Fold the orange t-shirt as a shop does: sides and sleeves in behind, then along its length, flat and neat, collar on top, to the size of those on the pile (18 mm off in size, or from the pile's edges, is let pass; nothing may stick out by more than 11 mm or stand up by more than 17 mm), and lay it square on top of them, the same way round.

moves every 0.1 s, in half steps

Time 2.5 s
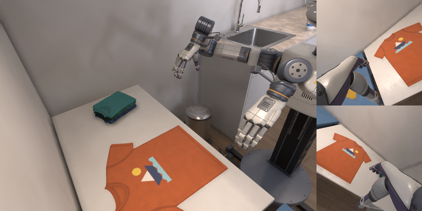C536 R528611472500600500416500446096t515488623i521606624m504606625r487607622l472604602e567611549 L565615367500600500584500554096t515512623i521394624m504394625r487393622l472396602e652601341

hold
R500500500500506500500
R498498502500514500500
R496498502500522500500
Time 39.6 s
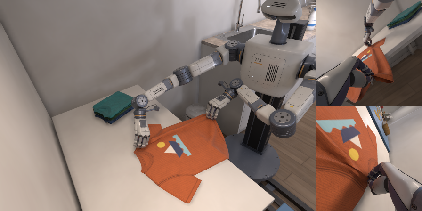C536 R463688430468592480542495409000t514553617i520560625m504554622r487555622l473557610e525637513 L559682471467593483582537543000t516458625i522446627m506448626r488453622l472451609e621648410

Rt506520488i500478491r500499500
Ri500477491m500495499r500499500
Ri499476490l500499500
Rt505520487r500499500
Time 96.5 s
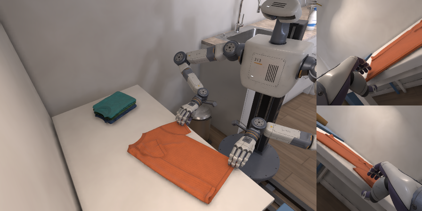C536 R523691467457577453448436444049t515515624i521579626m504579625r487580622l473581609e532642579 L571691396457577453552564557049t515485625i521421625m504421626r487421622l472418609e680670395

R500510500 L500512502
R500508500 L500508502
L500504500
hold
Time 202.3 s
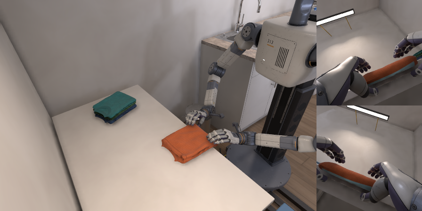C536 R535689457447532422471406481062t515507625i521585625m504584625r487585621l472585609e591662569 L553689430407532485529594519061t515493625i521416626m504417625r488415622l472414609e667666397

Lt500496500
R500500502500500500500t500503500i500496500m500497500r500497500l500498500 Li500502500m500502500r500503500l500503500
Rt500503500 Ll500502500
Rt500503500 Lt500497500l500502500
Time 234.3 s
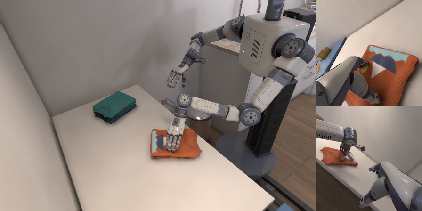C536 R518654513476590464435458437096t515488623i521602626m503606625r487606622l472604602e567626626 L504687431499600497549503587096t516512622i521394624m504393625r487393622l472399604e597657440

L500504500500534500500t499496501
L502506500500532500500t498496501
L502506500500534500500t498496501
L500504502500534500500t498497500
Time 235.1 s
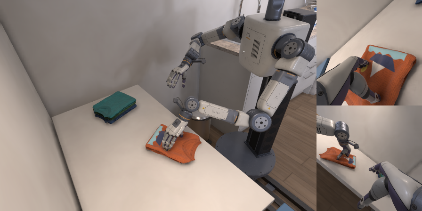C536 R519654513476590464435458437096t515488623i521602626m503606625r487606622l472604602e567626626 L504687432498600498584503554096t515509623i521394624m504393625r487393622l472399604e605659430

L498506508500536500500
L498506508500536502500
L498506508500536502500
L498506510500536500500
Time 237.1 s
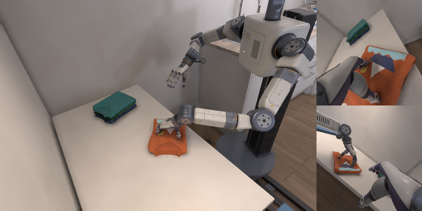C536 R519654513476590464435458437096t515488623i521602626m503606625r487606622l472604602e567626626 L500687445498600501579503438096t515511623i521394624m504394626r487393622l472398603e599647417

L495504512502532500500
L495504512502532500500
L494504510500532500500t499497500
L496506510500530500500m501500500
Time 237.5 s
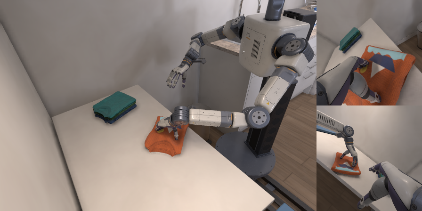C536 R519654513476590464435458437096t515488623i521602626m503606625r487606622l472604602e567626626 L499687447498600502563503423096t516510623i521394624m504393625r487393622l472397603e594644419

L496504510500530500500
L496504510502528500500
L496504508502528500500
L496504506500528500500
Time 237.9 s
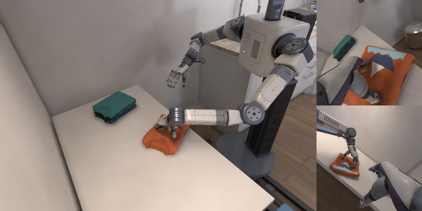C536 R519654513476590464435458437096t515488623i521602626m503606625r487606622l472604602e567626626 L499687448498600502547503412096t516509623i521394624m504394625r487393622l472397603e589641422

L498506506500528500500t498498501
L498504504500524500500
L498504502502524498500
L498504500502520498500t498498500
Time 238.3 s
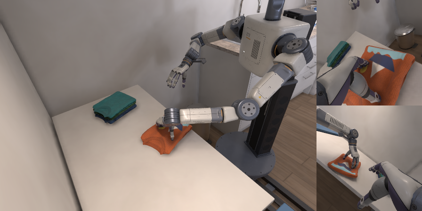C536 R519654513476590464435458437096t515488623i521602626m503606625r487606622l472604602e567626626 L498687449499600503531503405096t516509623i521394624m504394625r487393622l472397603e584637425

hold
hold
Lt498498500
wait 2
Lm500500501
Lt498498501
hold
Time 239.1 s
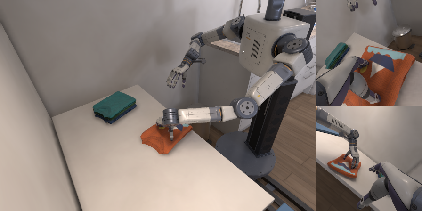C536 R519654513476590464435458437096t515488623i521602626m503606625r487606622l472604602e567626626 L498687449499600503529503404096t515509623i521394624m504394626r487393622l472397603e582635426

hold
Lt498499500
hold
Lm500500499
hold
hold
Lt499499500
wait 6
Lm500500501
hold
L502504500500500500500
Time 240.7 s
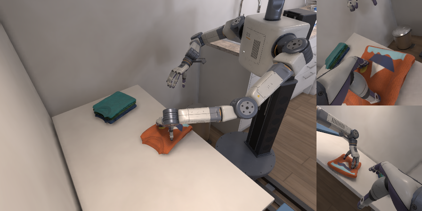C536 R519654513476590464435458437096t515488623i521602626m503606625r487606622l472604602e567626626 L498687449499600503529503404096t515509623i521394624m504394626r487393622l472397603e582635426

Lt499498500
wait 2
Lt500498501
hold
Lm501500499
Lt500499500
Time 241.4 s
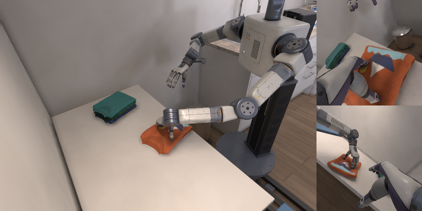C536 R519654513476590464435458437096t515488623i521602626m503606625r487606622l472604602e567626626 L498687449499600503529503404096t515509623i521394624m504393625r487393622l472397603e583636425

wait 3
Lt501499501
hold
Lm500501501
hold
L500506500
hold
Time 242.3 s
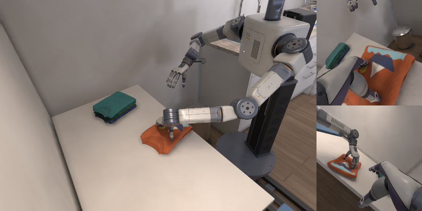C536 R519654513476590464435458437096t515488623i521602626m503606625r487606622l472604602e567626626 L498687449499600503529503404096t516509623i521394624m504394626r487393622l472397603e583635425

Lt500499500
hold
hold
hold
hold
Lm499500500
hold
hold
hold
hold
hold
hold
Lm501500499
hold
hold
hold
hold
Lm500501501
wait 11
L504506502500502500500
L508504506500506500500
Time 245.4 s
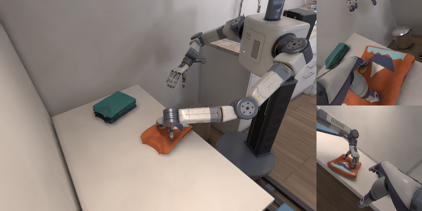C536 R519654513476590464435458437096t515488623i521602626m503606625r487606622l472604602e567626626 L499687449499600502528503404096t515509623i521394624m504394625r487393622l472397603e583636425

L512506507502508498500
L514506509502508498500m500500501
L514506509502508500500
L517504511500510500500
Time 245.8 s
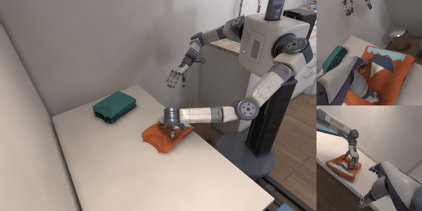C536 R519654513476590464435458437096t515488623i521602626m503606625r487606622l472604602e567626626 L501687451498600503522503403096t514509623i521394624m504394626r487393622l472397603e584637425

L519504511500510498500
L521506511500510498500t502499500m500500499
L521506511502510498500t503500500
L521506513502512498500
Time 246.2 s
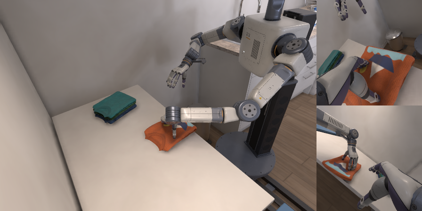C536 R518654513476590464435458437096t515488623i521602626m503606625r487606622l472604602e567626626 L505687453499600503515503401096t514509623i521394624m503394625r487393622l472397603e585638424

L519504511502512498500
L519504511500510498500m501500500
L519504511500510500500t503498500
L519506511500510500500
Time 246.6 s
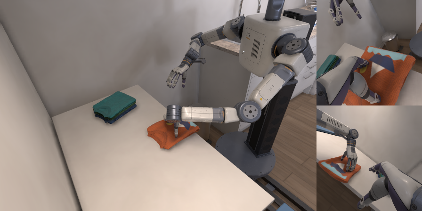C536 R518654513476590464435458437096t515488623i521602626m503606625r487606622l472604602e567626626 L508687455499600502507503400096t516510623i521394624m504394625r487393622l472397603e587639424

L516506509502510498500
L514504509502508498500t502498501
L512504507500506498500
L510506508500506498500
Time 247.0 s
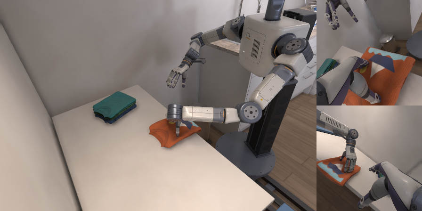C536 R518654513476590464435458437096t515488623i521602626m503606625r487606622l472604602e567626626 L511687457499600502502502400096t516510623i521394624m504394625r487393622l472397603e588640424

L508506504t502498501
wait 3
Lt502498500
hold
Lt501498500
Lm500500501
hold
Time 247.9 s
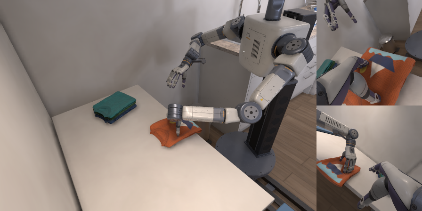C536 R519654513476590464435458437096t515488623i521602626m503606625r487606622l472604602e567626626 L511687457500600503501503400096t516510623i521394624m504393626r487393622l472397603e588641424

hold
Lt501498501m501500500
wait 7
Lt501498500
hold
hold
Lm500501499
hold
hold
Lt501498501
hold
Lm500501501
hold
hold
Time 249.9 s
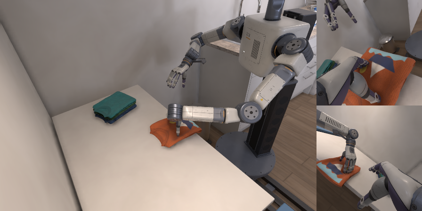C536 R519654513476590464435458437096t515488623i521602626m503606625r487606622l472604602e567626626 L511687457500600503501503400096t516510623i521394624m504394625r487393622l472397603e588641424

hold
hold
Lt501498500
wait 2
R502502498 L500496500
R506502496500502502500 L500482500m501500501
R508504492500506504500 L500470502t501498501
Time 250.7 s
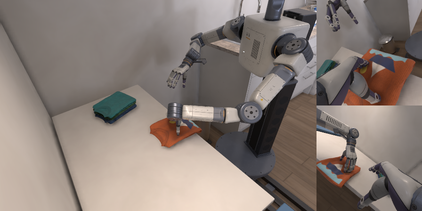C536 R519654512475590464435457437096t515488623i521602626m503606625r487606622l472604602e567627626 L511685457500600503501503400096t516509623i521394624m504394626r487393622l472397603e588640423

R512506489498508504500e502516490 L500462502t500499501
R513506487498508504500e501518488 L500464500t499502500m500500499
R513506487500508504500e503524486 L502466498t499504500m499500499
R513508485500508504500e505532482 L506470498502496502500
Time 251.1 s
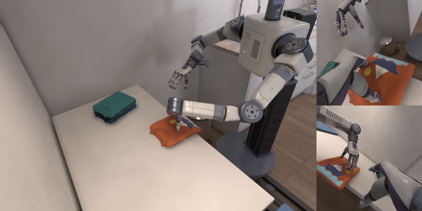C536 R522656510470589465433455441096t515488623i521602626m503606625r487606622l472604602e568631623 L512677457500600503501503400096t515511623i521394624m504394625r487393622l472397603e587639422

R515510485498510504500e507534480 L510472496506488506500
R517510483498510506500 L518476495510480508500
R517510481498512506500 L522478493510478508500
R517512479498512506500 L526480493510478508500
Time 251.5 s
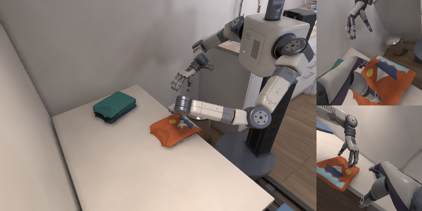C536 R525658506464587467430451447096t515488623i521602626m503606625r487606622l472604602e569638619 L515672456494599509514509401096t515512623i521394624m504394625r487393622l472397603e594642417

R515514481498512506500 L526482495512476509500
R515516481498512506500 L530484495512476509500
R517516479498514508500 L534486492512474509500
R517518477498514508500 L536488492514474509500
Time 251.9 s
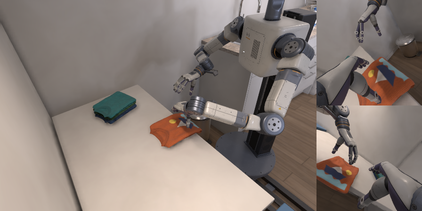C536 R528661503457585469428447455096t515488623i521602626m503606625r487606622l472604602e572647612 L521669455485598515531519407096t515512623i521394624m504394625r487393622l472397603e607648412

R515518477498514508500 L538492492514474509500
R513520479498514506500 L540494492515472511500
R511520479498514506500 L540496494513472511500
R511522479500514508500e514530461 L542496494513472511500
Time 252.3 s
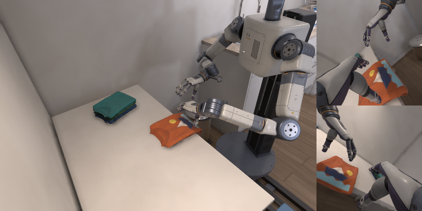C536 R530664498450582472427443463096t515488623i521602626m503606625r487606622l472604602e577655604 L529667454473594521546531417096t515512623i521394624m504394625r487393622l472397603e623654409

R511522479500514508500 L542498494515472511500
R509522480498514506500 L542504494515470511500
R509522480498514506500 L542506494515470511500
R507522482498512508500 L542508494515472511500
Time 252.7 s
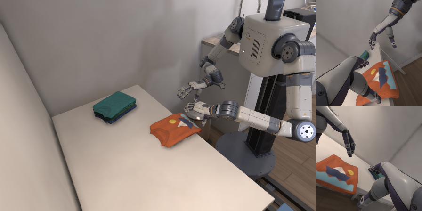C536 R532669494444579477426439470096t515488623i521601626m503606625r487606622l472604602e580661596 L537667453461589523559543432096t515512623i521394624m504394625r487393622l472397603e642659410

R505524482498512508500 L542510494514472509500
R505524482498512506500 L538514496514472509500
R505522482498512506500 L536516496513472511500
R503520484498512506500 L536520498513472511500
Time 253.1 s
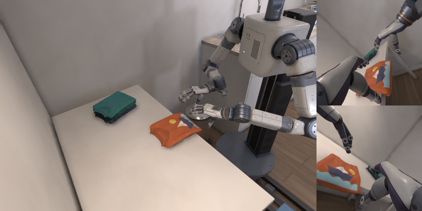C536 R533673491438576481427435477096t515488623i521601626m503606625r487606622l472604602e585665589 L544670452450583523567554450096t515512623i521394624m504394625r487393622l472397603e660662417

R503520486498512506500 L534520498512474509500
R501518488498510504500 L530522499512474509500
R501518488500510504500 L526524499512474509500
R501518488500508504500 L524528499510476510500
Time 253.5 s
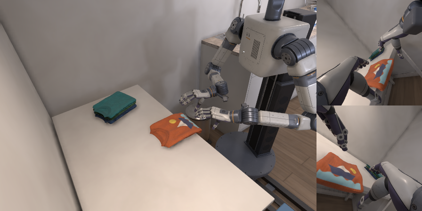C536 R533677488434574486428433483096t515488623i521601626m503606625r487606622l472604602e588668583 L550674452440578520571563468096t515512623i521394624m504394625r487393622l472397603e674664429

R502516490498508504500 L520526499510478510500
R500512490498506504500 L518528499510478508500
R500510492500506504500 L514528501510480508500
R500508494500504502500 L510520502506486506500
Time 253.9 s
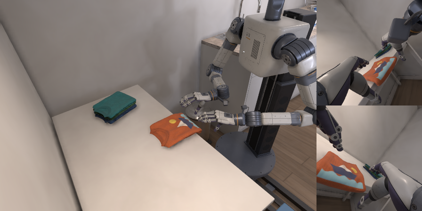C536 R533679487432572488429431487096t515488623i521601626m503606625r487606622l472604602e590669580 L553680452433572516571569483096t515512623i521394624m504394625r487393622l472397603e683664439

hold
L500502500500498500500
hold
hold
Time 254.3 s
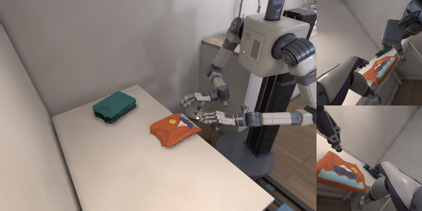C536 R533680486432572488429431487096t515488623i521601626m503606625r487606622l472604602e590669579 L554680452432572515571569485096t515512623i521394624m504394625r487393622l472397603e684664440

R496514502498500510500t500502501i500501500m501499500r500496500l500497502 L488510509502502510500t500496501i500505501m500505500r500505500l500502501
R494528504497500518500t500507502i499500500m501498500e498498506 L477528513505498518500t500495501i500503501m500502500
R490538500497500524500t500506501i500499500m500495500e496498504 L472540509505498522500t500493501i500503501m500505500l500504502e436446331
R480536497495500526500t500506500i500497500m500495500r500496500l500496502 L476542503505498524500t500495500i500505500m500505500r500505500l500502501e420456370
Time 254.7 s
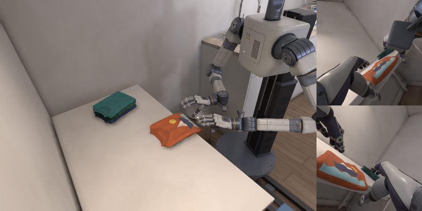C536 R531685487423562487439422489092t515495625i521600626m504603625r487602622l472601604e590669580 L549686454424563516562578487093t515506624i521398625m504398625r487398622l473402606e678658419

R474532495495500526500i500496500m500489500r500491500 L474528507507502530500t500494500m500505500r500505500l500504502e423480427
R470526497495500526500t500504500i500496500m500495500r500496500 L472526507505500528500t499495500i500504500m500505500r500505500
R470520495495500524500t500505500i500491500m500490500r500496500l500493503 L470518507505502524500t499494500i500504500m500505500r500505500l500504502
R470514495497500520500t500506500i500497500m500495500r500496500 L470514507505500520500t500495500i500505500m500505500r500505500
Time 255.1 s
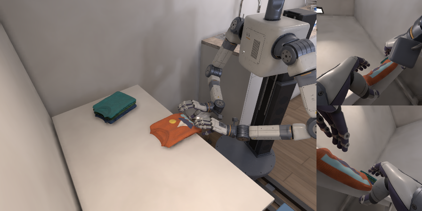C536 R524689486413547485454412492077t515500624i521592626m504593625r487596622l472595607e588669576 L543690455414547519546588490079t515499624i521405626m504405625r488405622l473407608e664656410

R472508493497500518500t500505500i500491500m500495500r500490499l501493503 L472508505505500518500t500494500i500510500m500506500r500505500l500504502
R478506495497500516500t500505500i500497500m500495500r500496500l501495502 L478506507503500516500t500494500i500504500m500505500r500505500l500503501
R484502497499498512500t500505500i500492500m500495500r500496500l500493501 L482502507503500514500t500495500i500504500m500505500r500505500l500504501
R488500499498500508500t500505500i500498500m500495500r500495500 L488500505502500508500t500495500i500504500m500505500r500505500l500504500
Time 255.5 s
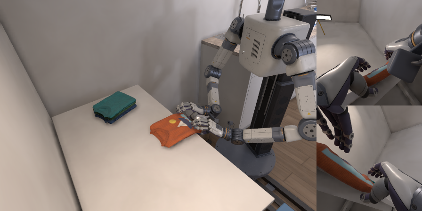C536 R520690485409537484464407493065t515506624i521586626m504587625r487589622l473586610e585668572 L538690456409537520536593492066t515492624i521412626m504411625r488411622l473414610e657660412

R492498500t500505500i500497500m500495500r500495500 L492498502502500504500t500495500m500505500r500505500l499502500
R496498500t500505500i500497500m500495500r500495500l500497500 L496496500t500495500i500504500m500505500r500505500l499499499
R498496500t500505500i500496500m500495500r500495500l500495500 L498496500t500495500i500505500m500505500r500505500l499503498
R498496500t500504500m500495500r500495500 L498496500t500496500m500505500r500505500
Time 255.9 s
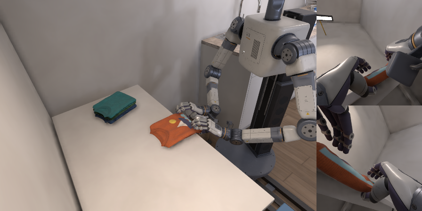C536 R519689485408536484464407494054t515512624i521582626m504581625r487582622l472581609e585668571 L537690457409536520535593493054t515487624i521418626m504417625r488417622l473419611e656660413

Rt500504500i500496500m500495500r500495500l500496500 L500496500t500496500i500505500m500505500r500505500l499504498
R500496500t500504500i500496500m500495500r500495500l500497500 L500496500t500496500i500505500m500505500r500505500
Rt500504500i500495500m500495500r500495500l500495500 L500496498i500505500m500505500r500505500l500504500
R502496500t500504500i500494500m500496500r500495500 L500496498t500496500i500505500m500505500r500505500
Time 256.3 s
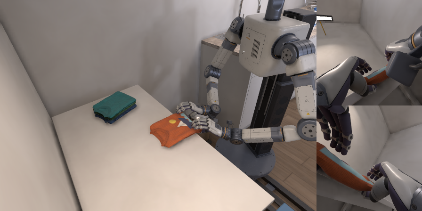C536 R519689485408536484464407494044t515516624i521577626m504575625r487575622l472576609e585668572 L537689456409536520535593493044t515483624i521424626m504424625r488424622l472423609e656660413

R502496502t500504500i500494500m500495500r500495500l500495500 L502496500t500496500i500506500m500505500r500505500l500505500
R502496502t500504500i500494500m500496500r500496500 L502496500t500496500i500506500m500505500r500505500
R502496500t500504500i500493500m500495500r500495500l500496500 L502496500t500496500i500506500m500505500r500505500l500505500
Rt500504500 L502498500t500496500m500505500r500505500
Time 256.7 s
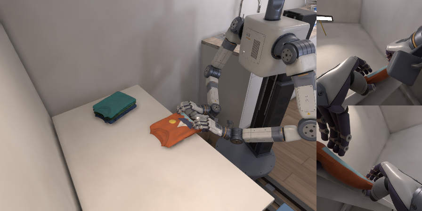C536 R519688485408536484464407494033t515521624i521569626m504569625r487570622l472571609e585668572 L538688456409536520535593493032t515478624i521431626m504430625r488430622l472428609e656660412

R502498500t500504500i500495499m500495500r500495500l500495500 L504498500t500496500i500505500m500505500r500505500l500505500
Rt500505500 Lt500496500m500504500r500504500
R502498502t500505500i500495500m500495500r500495500l500495500 L502498500t500496500i500505500m500505500r500505500l500505500
R502498502t500505500 L502500500t500496500m500504500
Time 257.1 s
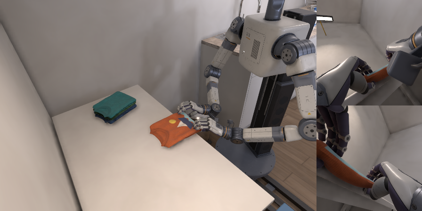C536 R520687485408536484464407494023t515526624i521564626m504564626r487564622l472566609e585668572 L538688456409536520535593493023t515474624i521436626m504436625r488436622l472434609e657659412

R504502500t500505500i500495500m500495500r500494500l501494500 L504502498t500495500i500506500m500505500r500505500l500505500
R506506500t500505500i500494500m500494500r500494500l501494500 L506506498t500495500i500506500m500505500r500505500l500505500
R506506500t500505500i500494500r500494500l500494500 Lt500495500i500506500m500505500r500505500l500505500
Rt500505500i500494500m500494500r500494500l500494500 L502502500t500495500i500507500m500505500r500505500l501505500
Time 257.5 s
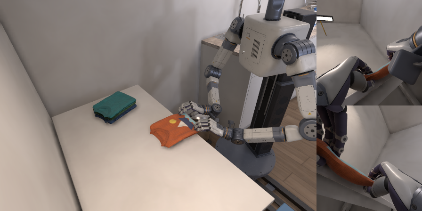C536 R521688485408536484464407494011t515531625i521558626m504558626r487557622l472559609e586668572 L539689456409536520535593493011t516468625i521442626m504441625r488441622l472440609e657659412

Rt500505500i500493500m500494500r500494500l500495500 Lt499495500i500507500m500505500r500505500l501505500
Rt500506500i500493500m500494500r500494500l500494500 Lt499495500i500508499m500505500r500505500l500505500
Rt500506499i500492498m500493499r500494500l500494500 Lt499493500i500509498m500506500r500505500l500505500
Rt500508500i500492498m500493499r500494500l500494500 Lt500492499m500506499r500506500l500505500
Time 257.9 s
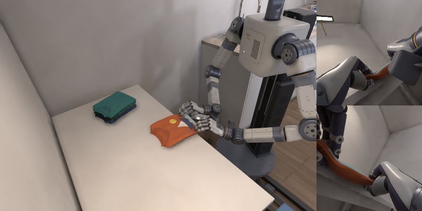C536 R521688485408536484464407494006t515532626i521552626m504553627r487550622l472552610e586668572 L539688456409536520535593493006t515468626i521447626m504446627r488447622l472446609e657659412

Rt500507498m500497498 Lt500496499i500505499m500507499r500506500l500505500
Rt501516495i499491497m500495497 Lt500491498m500503499r500506499l500504500
Rt502523492i498486495m500492496 Lt500484496i499509497m500504498r500504499
Rt502525492i498485494 Lt501477493i498511496m501505497
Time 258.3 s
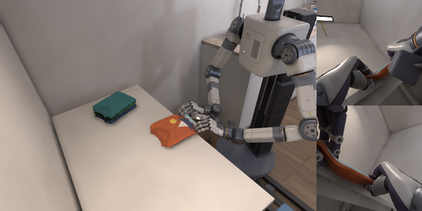C536 R521688485408536484464407494004t515533626i521552626m503552626r487547622l472549610e586668572 L539688456409536520535593493005t515467626i522448626m504447627r487451623l472451609e657659412

Lt502474491i498513495m501507496
hold
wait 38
R500498500502500498500 L500500500498500496500
R500494502502500494500 L502496500498500492500
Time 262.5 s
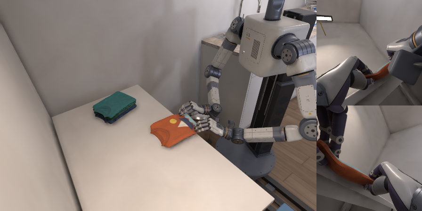C536 R521688485408537484463407493003t515534626i522553626m503552627r487547622l472549610e586668573 L539688456410538520537593492004t515466626i521447626m504447627r487451623l472451609e658659412

R500492502501500486500 L502492500497500486500
R500488502503500480500 L500490500497500482500
R500486500505500476500 L498488500495500476500
R498486500505500476500 L496486498493500474500
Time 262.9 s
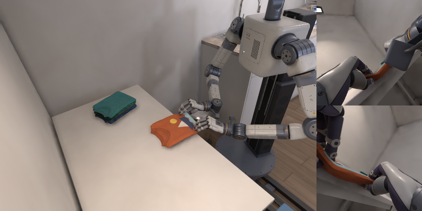C536 R521686485415550486450414491003t515534626i522552626m503552627r487547622l472549610e586668576 L539687456416551519550586490004t516466626i521447626m504447626r487451622l472451609e661658411

R494488498503500476500 L494486500493500474500
R490488496503500476500e490496502 L492486498495500476500
R486490495503500478500 L486488499495500480500
R484492493503498482500 L484492495495498482500
